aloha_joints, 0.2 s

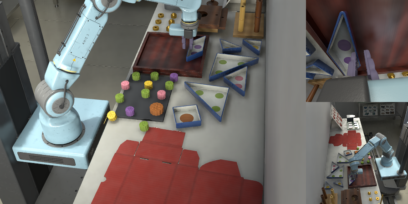R joints -44 32 -11 82 -15 78 101, 504 341 36, 0 1 -100, -100 1 0, 16. Torso joints 290. Camera 694 -1077 942, -19 75 -64, 98 20 -6
[-0.769, 0.563, -0.185, 1.434, -0.269, 1.357, 1.761, 0.22, 0.290]

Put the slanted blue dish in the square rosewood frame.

[-0.770, 0.563, -0.185, 1.434, -0.270, 1.358, 1.761, 0.22, 0.290]
